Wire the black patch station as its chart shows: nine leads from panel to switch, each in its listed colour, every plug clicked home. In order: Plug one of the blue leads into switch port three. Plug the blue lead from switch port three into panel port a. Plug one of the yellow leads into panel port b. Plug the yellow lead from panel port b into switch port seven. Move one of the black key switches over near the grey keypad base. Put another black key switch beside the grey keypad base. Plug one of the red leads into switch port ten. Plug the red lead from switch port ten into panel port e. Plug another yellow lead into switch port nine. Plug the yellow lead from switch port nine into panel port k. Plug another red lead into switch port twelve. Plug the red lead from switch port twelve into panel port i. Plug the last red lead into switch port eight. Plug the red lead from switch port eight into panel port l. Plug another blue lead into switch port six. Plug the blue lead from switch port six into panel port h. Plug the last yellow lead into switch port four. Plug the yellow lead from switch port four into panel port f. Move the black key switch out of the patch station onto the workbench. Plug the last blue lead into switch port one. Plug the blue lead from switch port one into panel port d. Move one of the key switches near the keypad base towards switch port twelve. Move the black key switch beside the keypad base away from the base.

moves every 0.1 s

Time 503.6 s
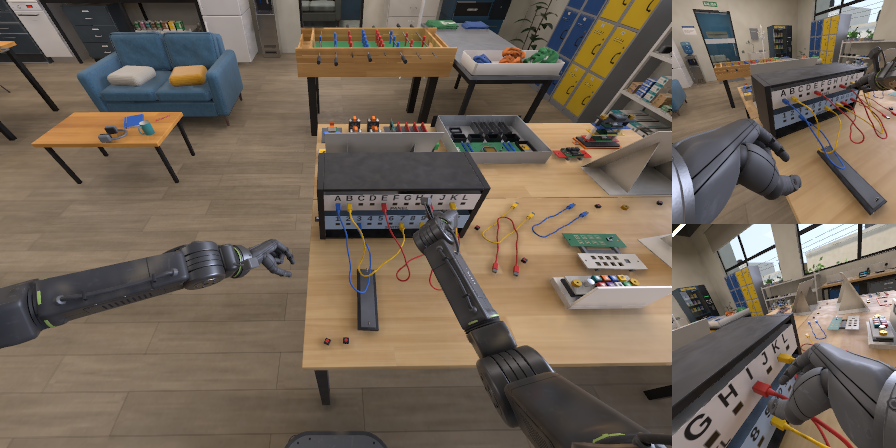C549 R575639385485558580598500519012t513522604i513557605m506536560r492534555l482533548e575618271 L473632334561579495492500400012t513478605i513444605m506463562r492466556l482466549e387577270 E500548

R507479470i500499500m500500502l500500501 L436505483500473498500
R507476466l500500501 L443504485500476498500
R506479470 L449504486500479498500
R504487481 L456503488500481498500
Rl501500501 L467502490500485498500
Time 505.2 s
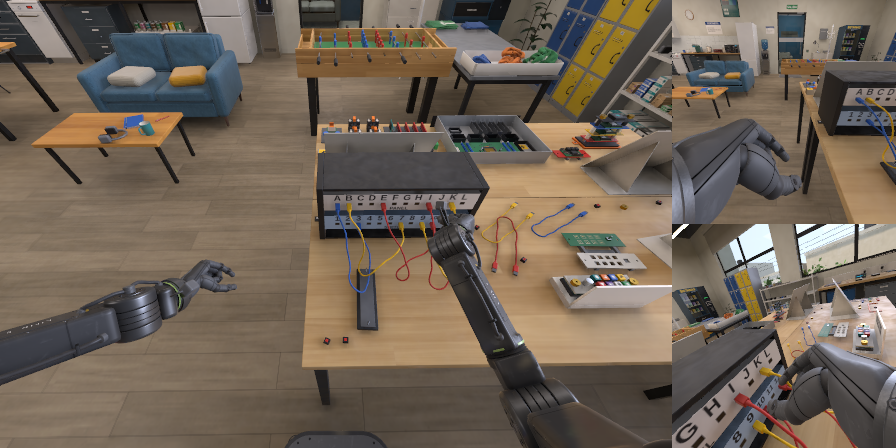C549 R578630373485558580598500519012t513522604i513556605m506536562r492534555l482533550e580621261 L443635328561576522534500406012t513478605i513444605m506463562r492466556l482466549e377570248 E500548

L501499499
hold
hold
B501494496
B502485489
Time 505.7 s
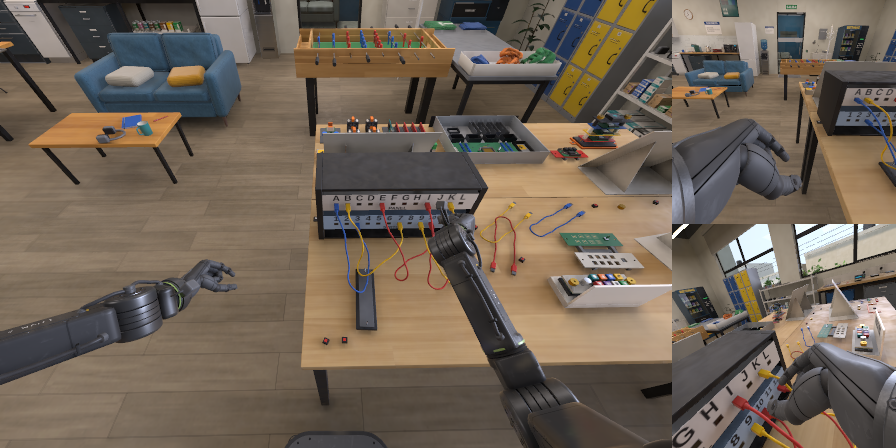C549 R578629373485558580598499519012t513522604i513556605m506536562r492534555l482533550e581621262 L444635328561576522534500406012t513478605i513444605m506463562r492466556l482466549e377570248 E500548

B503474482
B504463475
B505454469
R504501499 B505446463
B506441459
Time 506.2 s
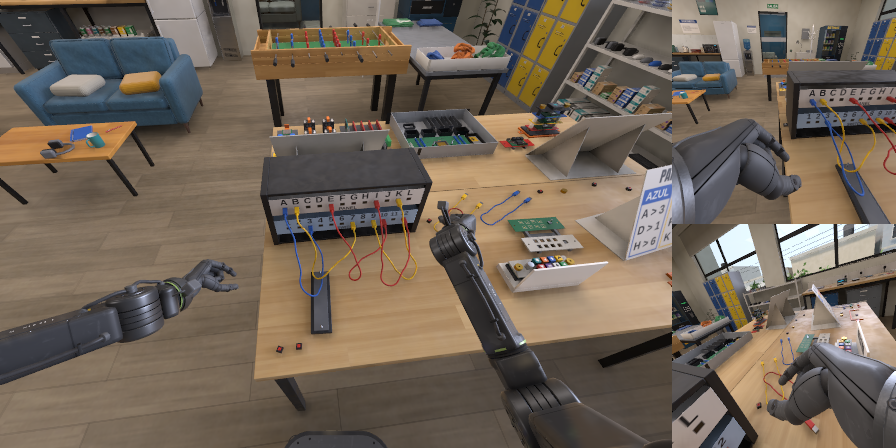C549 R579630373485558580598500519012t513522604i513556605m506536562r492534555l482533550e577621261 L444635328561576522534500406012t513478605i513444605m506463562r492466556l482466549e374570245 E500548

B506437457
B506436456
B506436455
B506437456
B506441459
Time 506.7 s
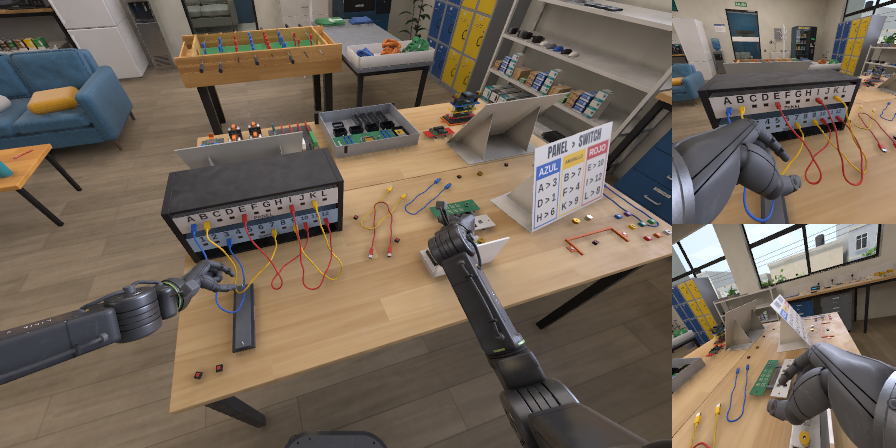C549 R578630372485558580598500519012t513522604i513556605m506536562r492534555l482533550e576621261 L443635328561576522534500406012t513478605i513444605m506463562r492466556l482466549e373570245 E500548

B505447464
B504455469
B504463474
B503473481
B502484489
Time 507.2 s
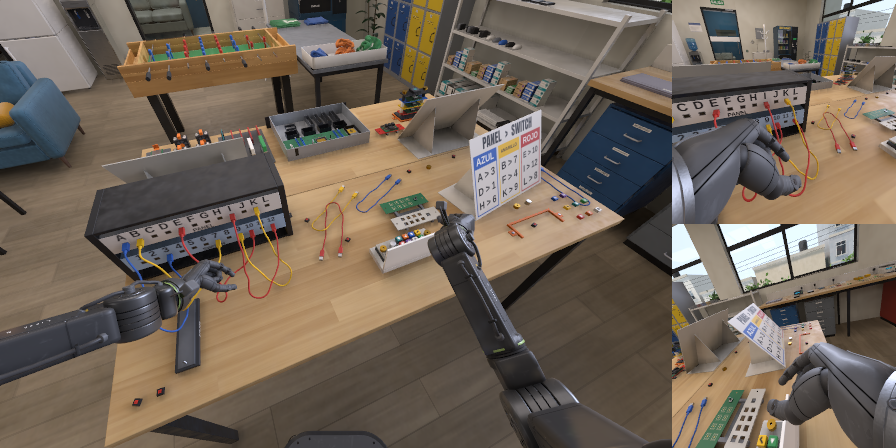C549 R577630372484558580598500519012t513522604i513556605m506536562r492534555l482533550e577621261 L442634328560577522534500406012t513478605i513444605m506463562r492466556l482466549e374570247 E500548

B502494495
B506496495
B514492490
B523485483
L506500503500500501500 B532478476
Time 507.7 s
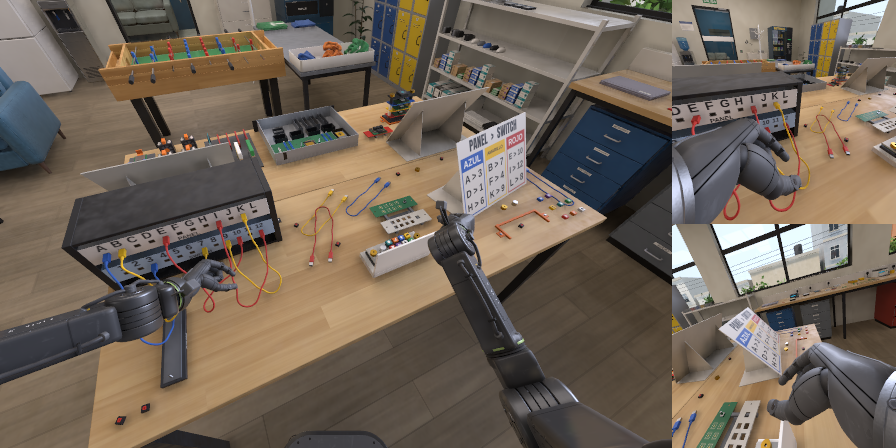C548 R579629374485557581598499519012t513522604i513556605m506536562r492534555l482533550e581621262 L444635329561576522534500406012t513478605i513444605m506463562r492466556l482466549e378570247 E500548

R508504504500500501500 B539472470
B545468465
B549465462
R499499498 B552462460
B554461458
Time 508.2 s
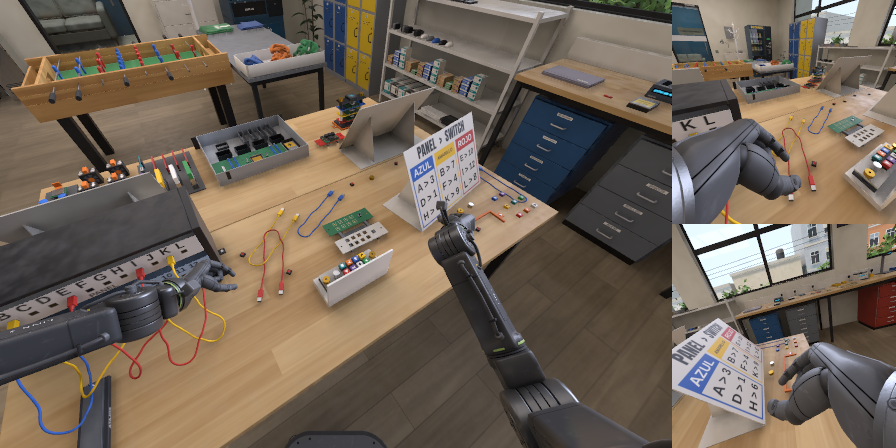C549 R578630373485557581598500519012t513522604i513556605m506536562r492534555l482533550e578621259 L444635328561576522534500406012t513478605i513444605m506463562r492466556l482466549e375570243 E500548

B555461457
B554462458
B551463460
B547466463
B542470467
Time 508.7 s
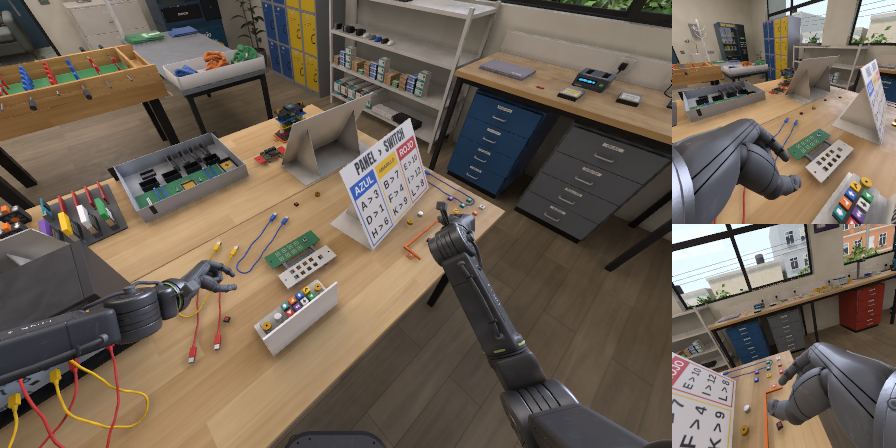C549 R578630372484557580598500519012t513522604i513556605m506536562r492534555l482533550e578621258 L443635327560577522534500406012t513478605i513444605m506463562r492466556l482466549e374570242 E500548

B535475472
B528481478
B520487485
B511492492
hold
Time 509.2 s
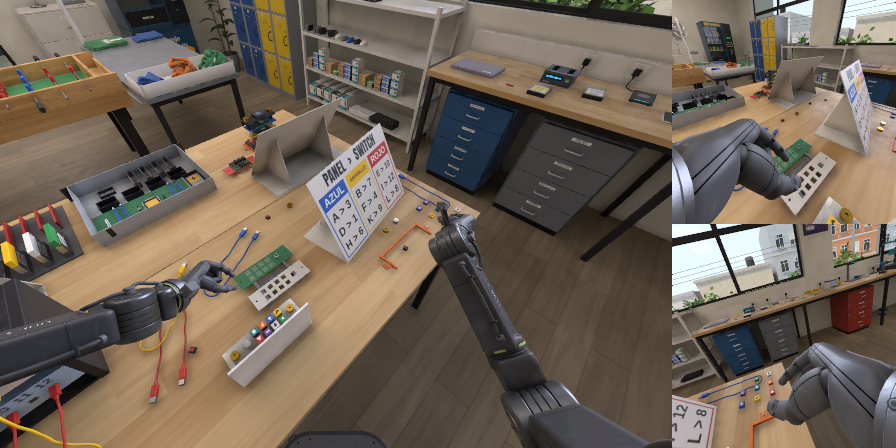C549 R577630372484557580598500519012t513522604i513556605m506536562r492534555l482533550e579621259 L443635327560577522534500406012t513478605i513444605m506463562r492466556l482466549e376570246 E500548

hold
hold
hold
hold
hold
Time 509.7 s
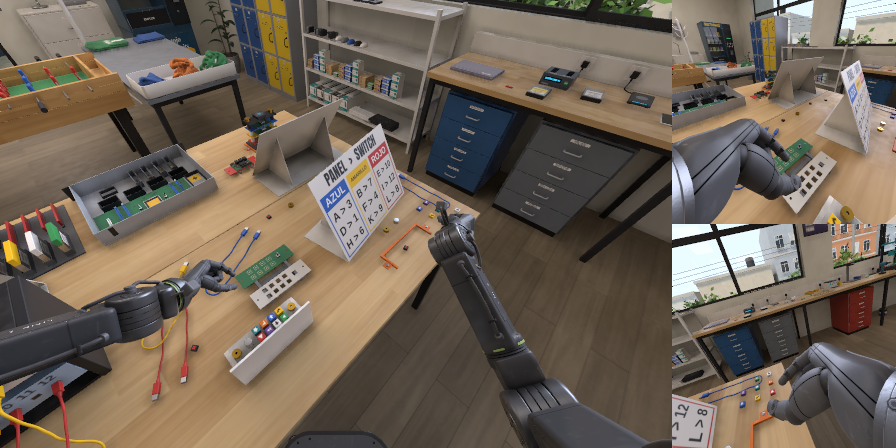C549 R578630373485557581598500519012t513522604i513556605m506536562r492534555l482533550e580621261 L443635328560577522534500406012t513478605i513444605m506463562r492466556l482466549e377570248 E500548

hold
hold
hold
hold
hold
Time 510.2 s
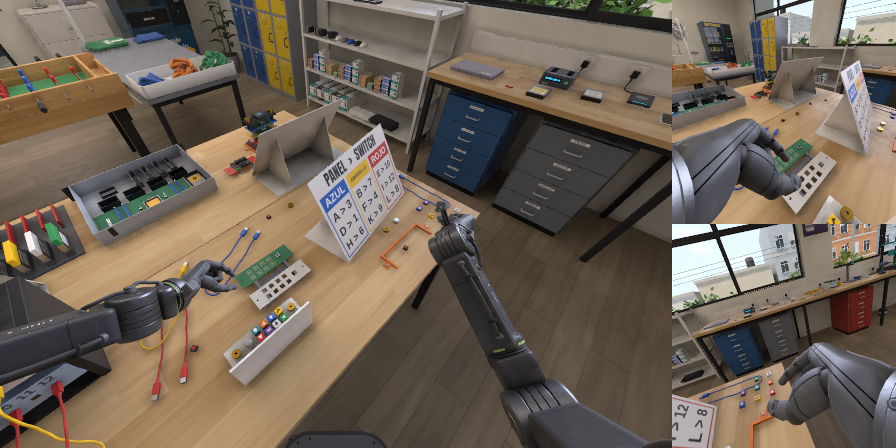C549 R578630373485557581598500519012t513522604i513556605m506536562r492534555l482533550e580621261 L443635328560577522534500406012t513478605i513444605m506463562r492466556l482466549e377570248 E500548

hold
Li500499500
Lt499507501i499491501
Lt499518501i499480501
Lt500527500i500473499
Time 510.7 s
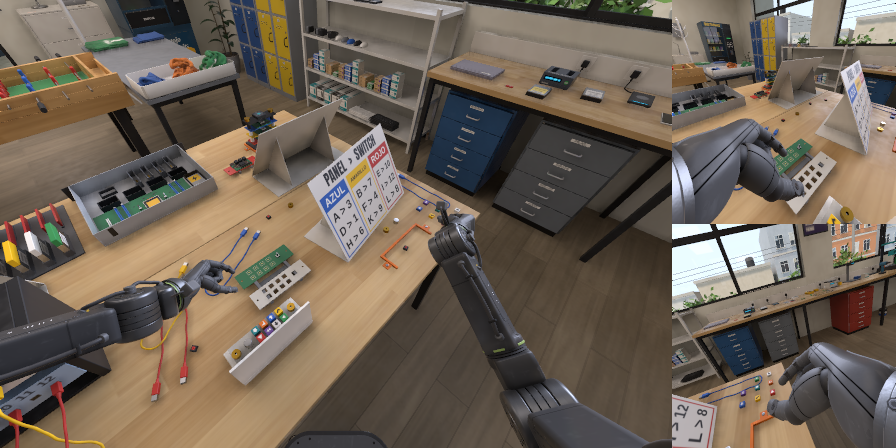C549 R578630373485557581598500519012t513522604i513556605m506536562r492534555l482533550e580621261 L443635328560577522534500406030t512489606i512430607m506463562r492466556l482466549e377570248 E500548

Lt500526497i501477497
hold
hold
hold
Lt500501500i500499500
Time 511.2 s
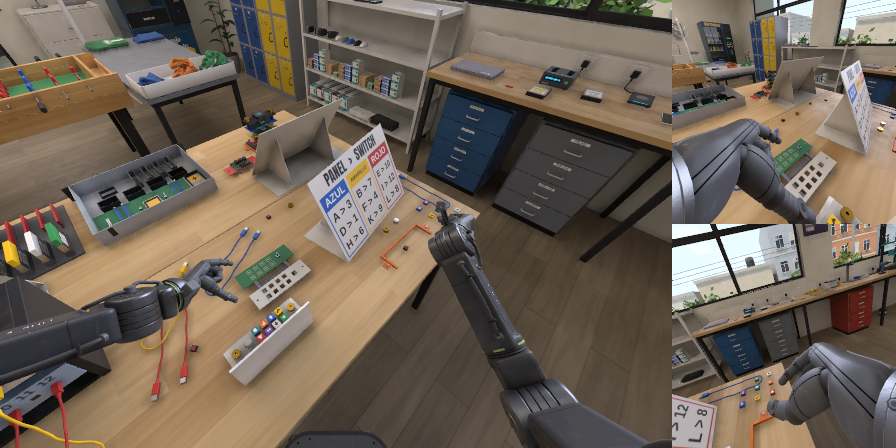C549 R578630373485557581598500519012t513522604i513556605m506536562r492534555l482533550e580621261 L443635328560577522534500406060t512510603i513411604m506463562r492466556l482466549e377570248 E500548

hold
L499500499t500493501i500507501l501501501
L489506501499500503500t501489498i500512497
L477513504498499506500t500488494i500511495
L466520506497499509500t500488488i500511488
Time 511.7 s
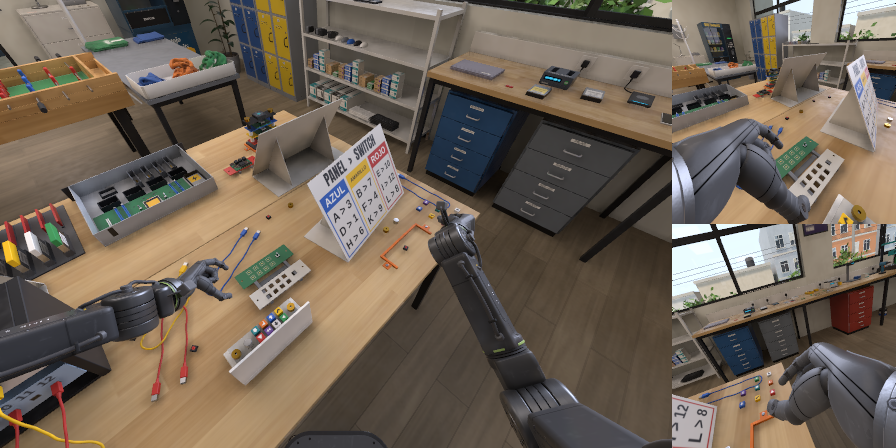C549 R578630373485557581598500519012t513522604i513556605m506536562r492534555l482533550e580621261 L438638329557579521535500406042t513498600i513424600m506463562r492466556l482467550e376570248 E500548

L458524507496498511500t500489489i500511490
L451528509495498513500t501488492i501510493
L445531510495498514500t501489496i501510497
L441534511494498515500t501493499i501506499
L439535512494498516500t500497500i500505500
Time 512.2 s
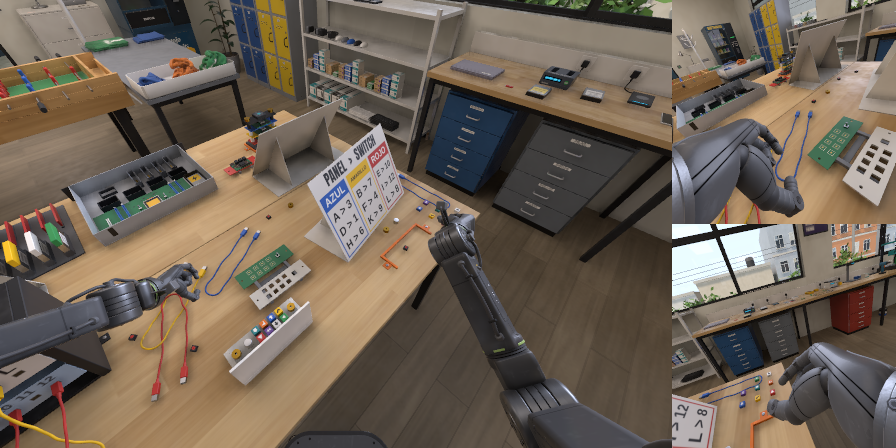C549 R578630373485557581598500519012t513522604i513556605m506536562r492534555l482533550e580621261 L415652334540590516537500407019t514483590i514439591m506463562r492466556l482467550e377570249 E500548

L439535512494498516500i501505500
L440535512494498516500
L442533511494498516500t500498500
L446531511494498515500t501496500i500501500e511514522
L453526509495498513500t501498500e511512523
